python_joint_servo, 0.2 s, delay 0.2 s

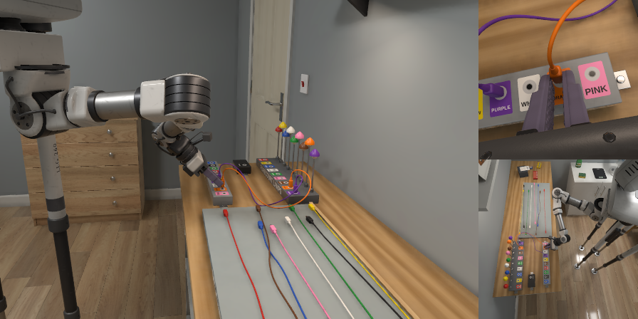R joints 9 100 -111 136 -142 84 115, 576 321 56, 66 26 -71, 37 -93 0, 11. Torso joints 643. Base. Camera 837 -734 442, -18 95 -28, 98 19 3
arm.servo_j([0.164, 1.742, -1.941, 2.369, -2.478, 1.474, 2.014])
arm.gripper.move(0.011)
torso.move(0.643)
base.move(0.000, 0.000, 0.000)

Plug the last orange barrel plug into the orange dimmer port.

arm.servo_j([0.156, 1.717, -1.969, 2.347, -2.493, 1.461, 2.013])
arm.gripper.move(0.000)
